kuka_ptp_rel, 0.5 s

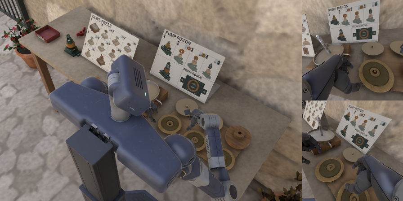R joints 53 44 -82 108 53 -67 25, 441 -50 103, -18 33 -93, 90 45 -1, 34, tips 15 13 125, 15 80 125, 6 44 74, -10 40 66, -21 39 60. L joints 72 52 -127 130 -2 -78 112, 380 131 70, 21 -37 -91, -87 -49 0, 34, tips 15 -13 125, 15 -80 125, 6 -44 74, -10 -40 66, -21 -39 60. Torso joints 639. Base. Camera -357 -465 1315, 49 42 -76, 65 -76 0

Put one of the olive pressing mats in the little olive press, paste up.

R: PTP_REL {A1 -8.99, A2 -2.03, A3 0.54, A4 -8.46, A5 -0.59, A6 6.82, A7 -1.43}
R: GRIP(33.9)
L: PTP_REL {A1 0.02, A2 -0.03, A3 -0.11, A4 0.02, A5 -0.12, A6 -0.03, A7 0.05}
L: GRIP(34.0)
